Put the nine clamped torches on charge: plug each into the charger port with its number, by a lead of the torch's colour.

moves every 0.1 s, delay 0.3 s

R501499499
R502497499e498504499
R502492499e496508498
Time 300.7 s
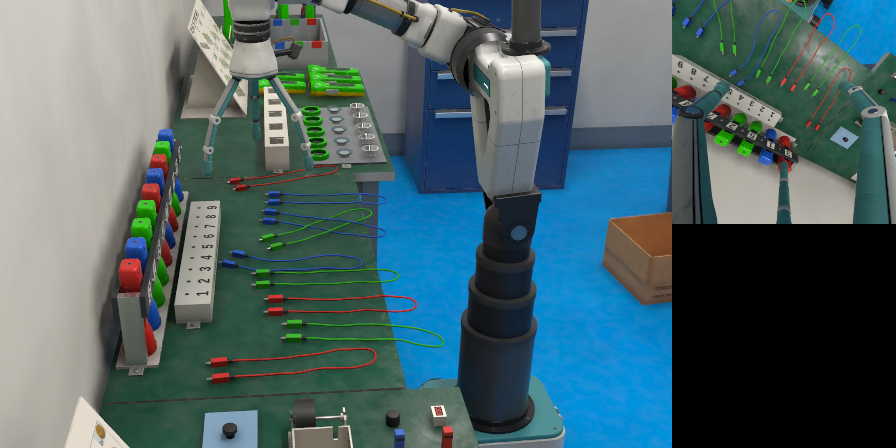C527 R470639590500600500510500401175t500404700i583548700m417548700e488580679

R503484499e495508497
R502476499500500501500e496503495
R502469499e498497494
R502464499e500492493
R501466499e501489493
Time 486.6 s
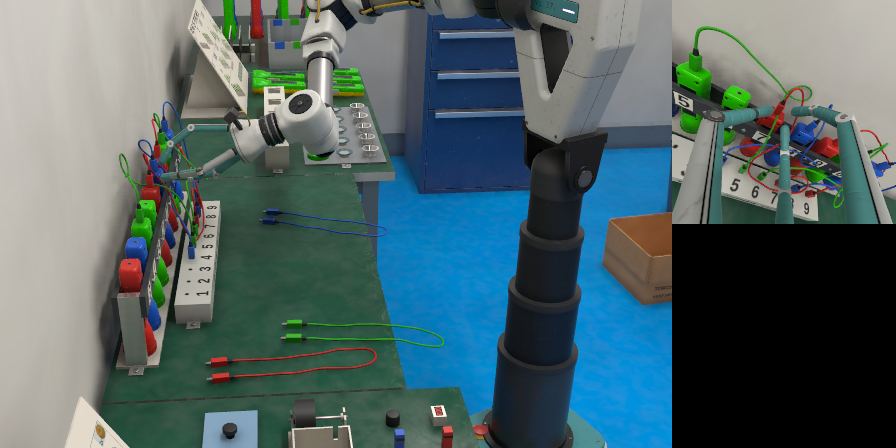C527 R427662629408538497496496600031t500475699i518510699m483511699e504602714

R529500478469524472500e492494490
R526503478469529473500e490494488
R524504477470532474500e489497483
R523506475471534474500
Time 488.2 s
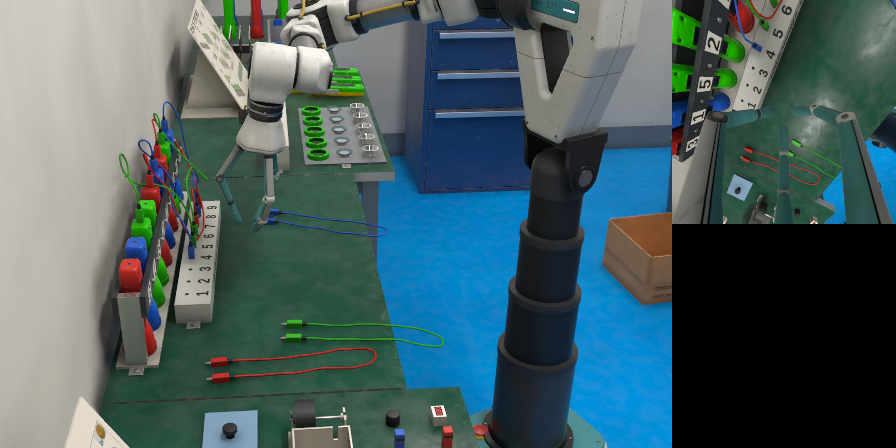C527 R466676597489599500598511486030t500479699i518510699m482510700e492610684

R525522467499551498500e505523473
R524523469500551500500
R522523470500549501500
R521522473500545501500
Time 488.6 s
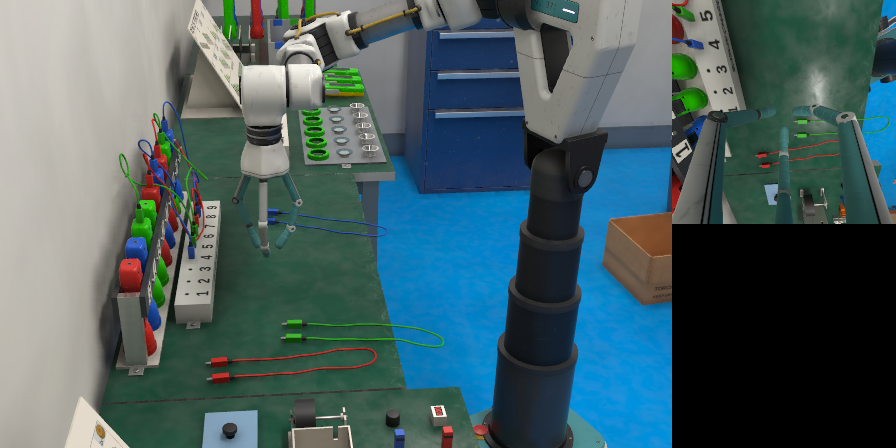C527 R474683586500600500577500437030t500479699i518510699m482510700e493618674

R517522477500538501500
R514521481500530500500
R510515487500520500500
hold
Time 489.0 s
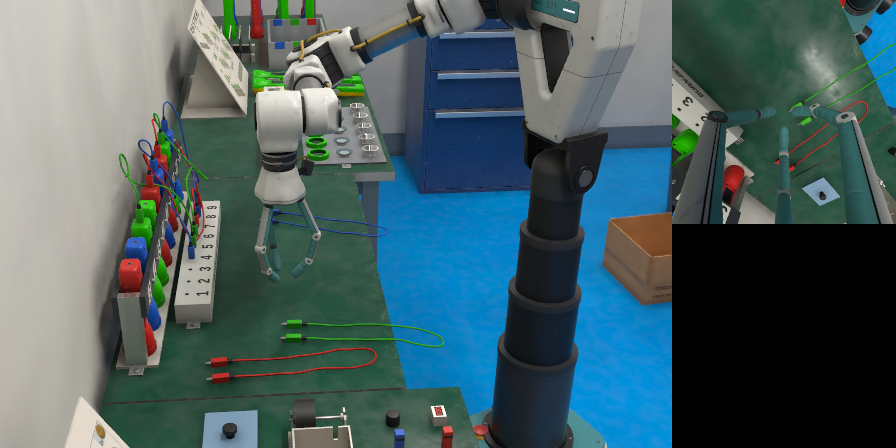C527 R481691576500600500535500406030t500479699i518510699m482510700e496625666

hold
hold
hold
hold
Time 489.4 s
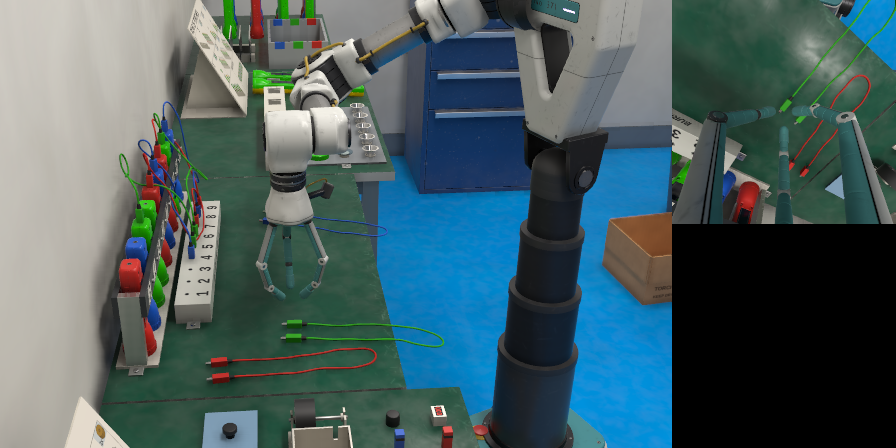C527 R484695572500600501514501401030t500479699i518510699m482510700e497629662

R506517497499498500500
R510533494499497500500
R511541494
R507536495
R504526497
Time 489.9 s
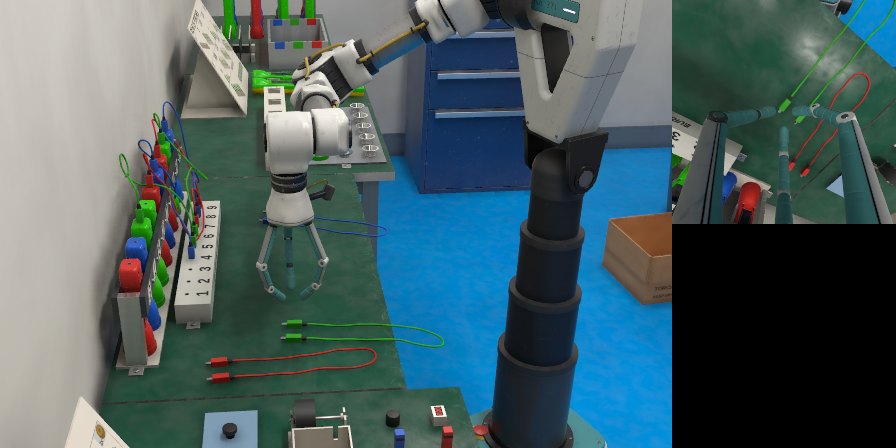C527 R484698572500600500514500401030t500479699i518510699m482510700e498631662

R502519499500499501500
R501511500
R501507500t500503500i498499500m503499500
Rt500505500i496498500m505497500
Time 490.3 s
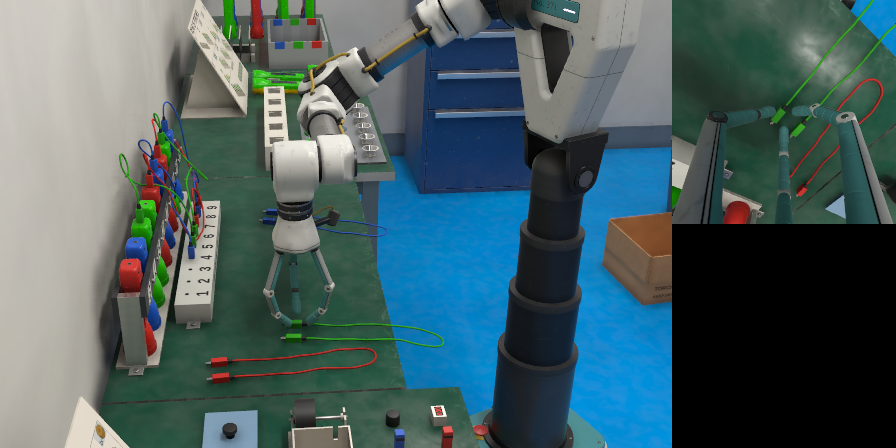C527 R486709571500600500516500401030t500479699i518510699m482510700e501635661

Rt500505500i496498500
Rt500505500i496498500m505497500
Rt500505500i496498500m505497500
Rt500505500i496498500m505497500
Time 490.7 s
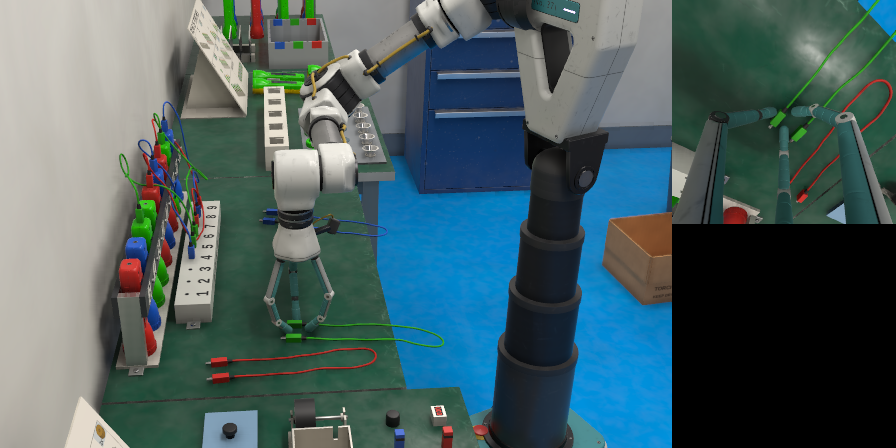C527 R486711570500600499517500401023t500483699i516509699m484509700e501635661

Rt500500499i496497500m505497500
Rt500506498i494496497m507496497
Rt500515494i483490492m518489492
Rt500525490i475484487m527484486
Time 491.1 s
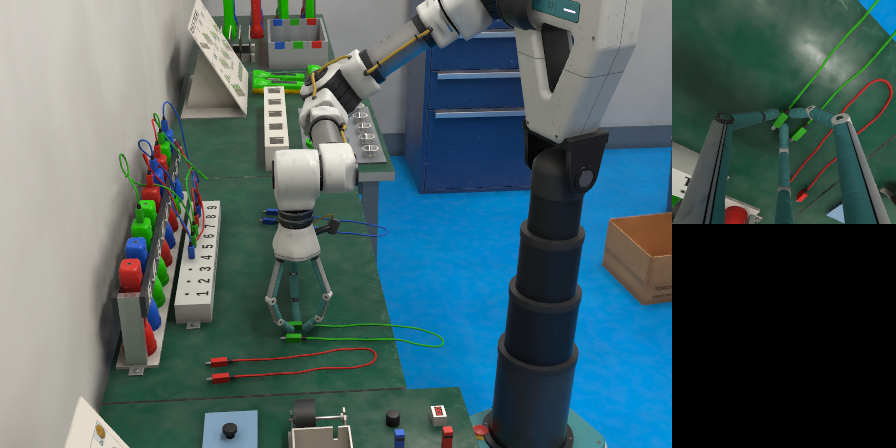C527 R486711570499600499517500401016t500486700i512508700m487507700e501635661

R502500500t500526489i476483487m524483487
Ri478482488m519482489
Rt500520493i482483491m514483492
Rt500516495i488486494m508485495
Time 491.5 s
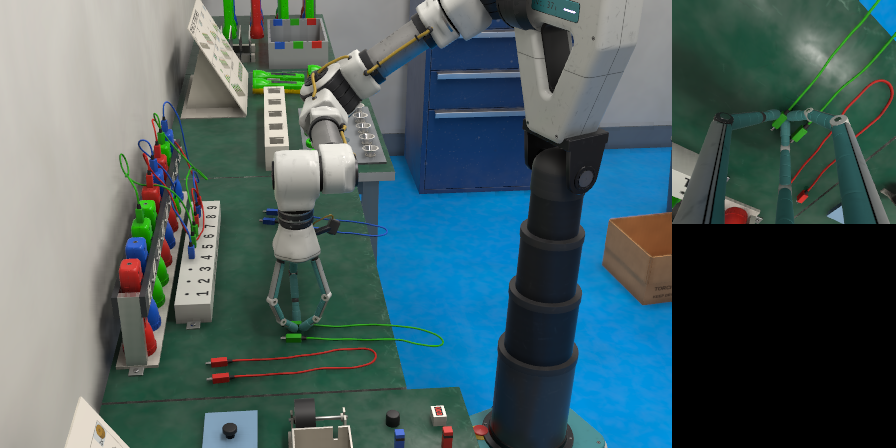C527 R486712571500600500517500401007t500488698i507507697m496507697e501635661

Ri488485493
Rt500519493i485484492m512483493
Rt500523491i483482490m515482491
R501498500t500525490i480480488m518480489
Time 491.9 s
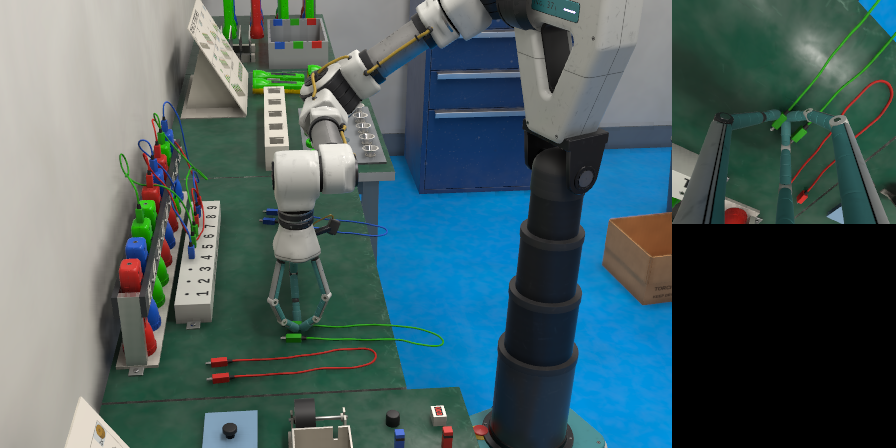C527 R486712571500600500517500401007t500487699i507506698m494506698e501635661

R500488501i481480488m517479489
R499475502500499500500t500521492i485482491m512481492
R495462504500492500500t500518494i491485494m507485495
R492456507500482500500
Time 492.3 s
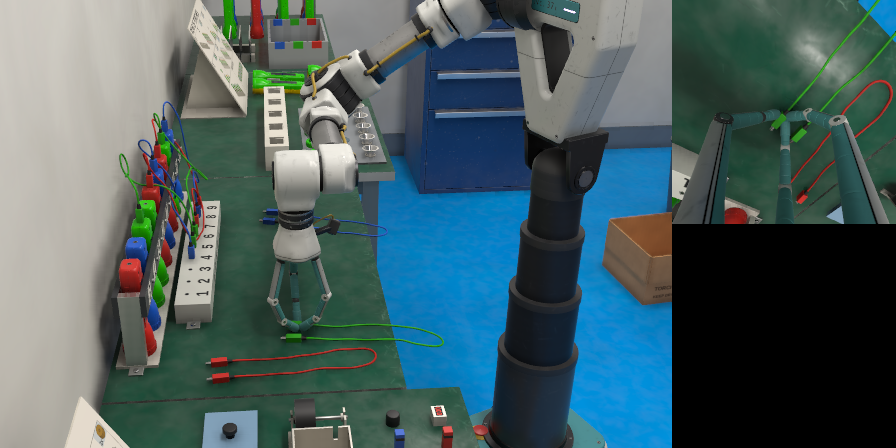C527 R486711571500600500517500401006t500487699i506505697m495505697e501635661

R490460508500470500500t500521492i491486494m506485495
R489468509500461500500t500523491i492486494
R489476510500455500500
R489481509500452501500t500521492m506485495
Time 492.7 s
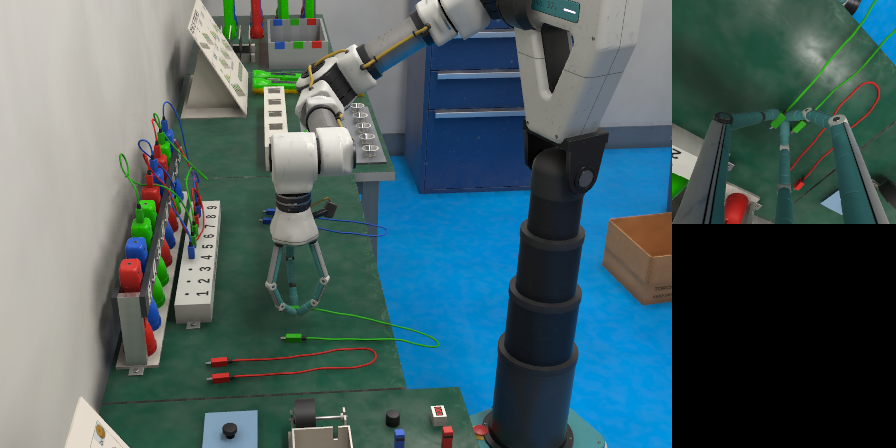C527 R484701572500600500527500404007t500486699i506505697m494504698e498629664

R489485509501452503500e489477511
R488487509502452506500i493485495m505484495
R488489510503452509500
R488490510504452511500
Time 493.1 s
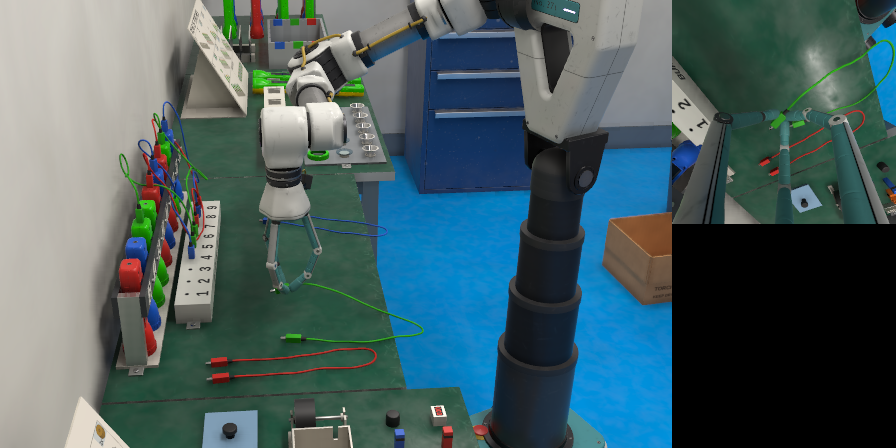C527 R480693575499600499569500428007t500486699i506505697m494504698e494622667

R488492510506453513500i494485495m504485496
R487493510507454515500
R487495510510455517500
R486495510511456518500
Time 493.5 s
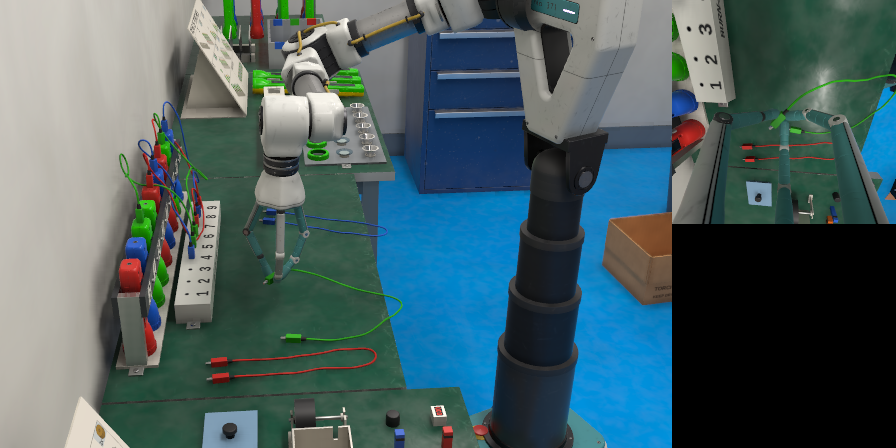C527 R475690579490600500596509472007t500486699i506505697m494504698e492616670

R486496510513456518500
R485496510515457517500
R485497510518458517500
R484498510520459517500
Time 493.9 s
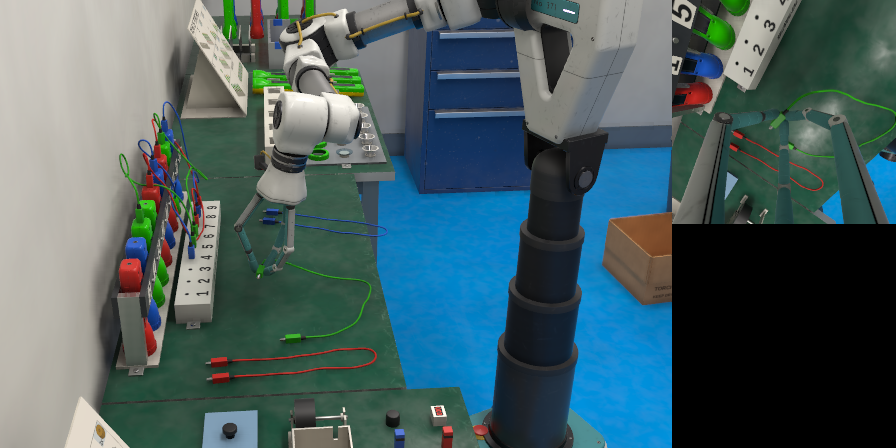C527 R470688582472596501594527522007t500486699i506505697m493504698e490612673

R484499510522459517500
R483499510523460517500
R483500510525462517500
R482501510527463517500e496486498
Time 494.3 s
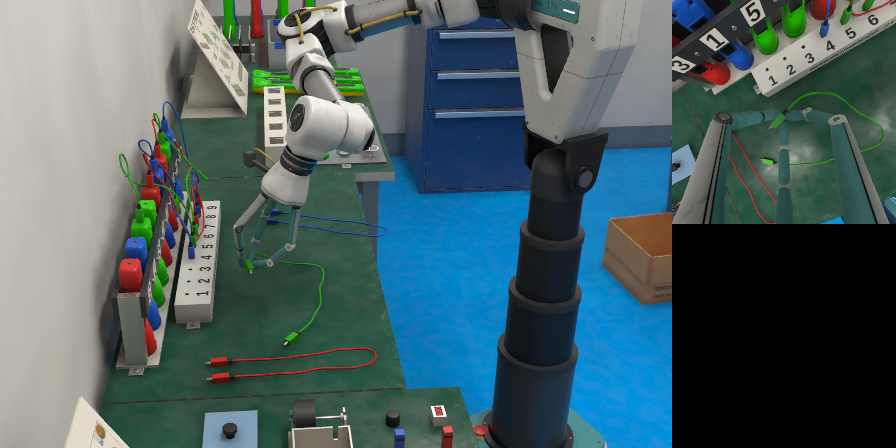C527 R463687585454589501567533567007t500486699i506505697m493504698e489608674

R482502509529465518500e495485494
R479503510530467520500
R475505511529472523500
R470507513527478527500
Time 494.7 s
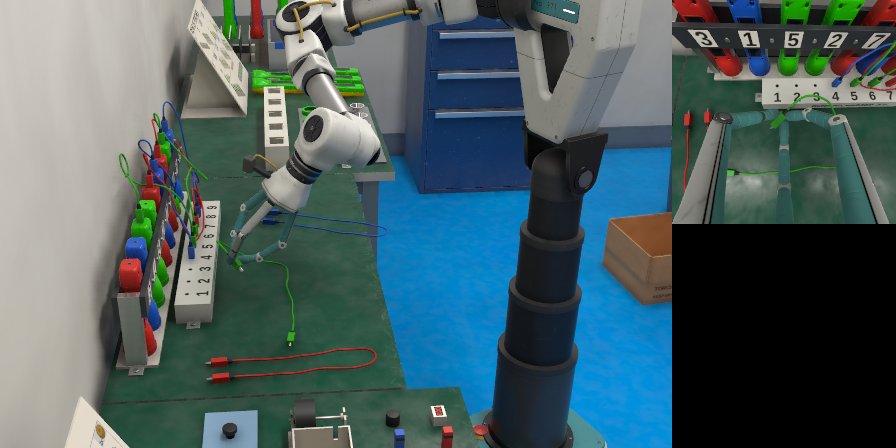C527 R456687589438578502526519595007t500486699i506505697m493504698e488604673

R465509513519486528500t500522491
R462511513512492526500
R465511510505496518500
R470510507
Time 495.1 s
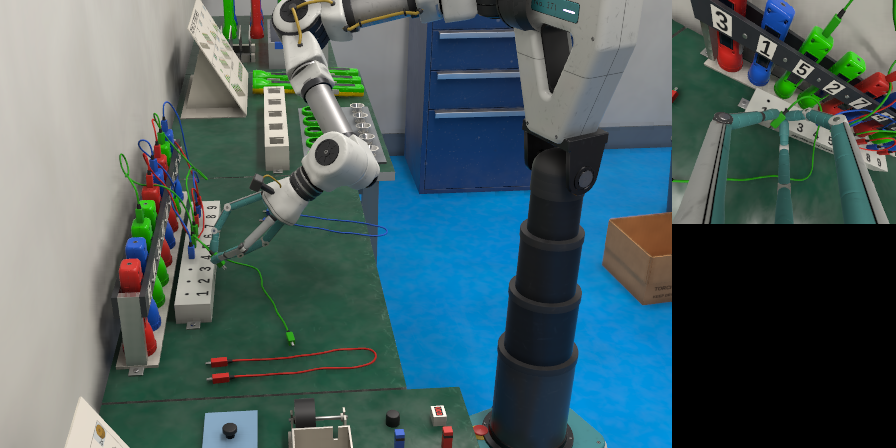C527 R446688593419559502496490599007t500486699i506505697m493504698e487604669

R481507503
R491503501
hold
hold
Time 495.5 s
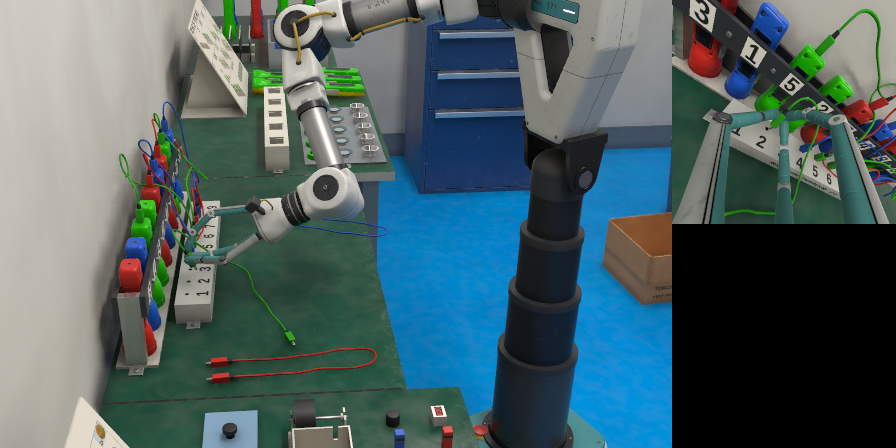C527 R434691596410543502493482598007t500486699i506505697m493504698e488607667

hold
R502506499500501500500
R502513498499502500500
R501516499
R499514500e505514500
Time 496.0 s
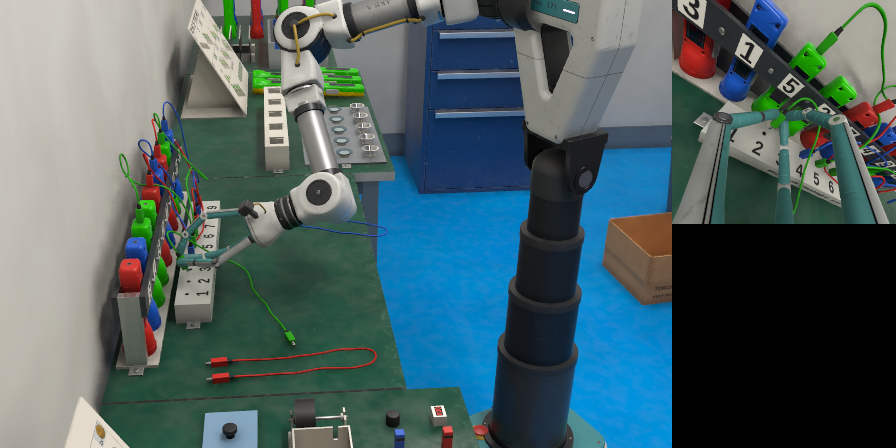C527 R432691596409542501493483598007t500486699i506505697m493504698e488607667

R498511502e505514505
R500508502e505514506
R503506501e504510505
R506504499500499499500t500524490i491483493m507483494
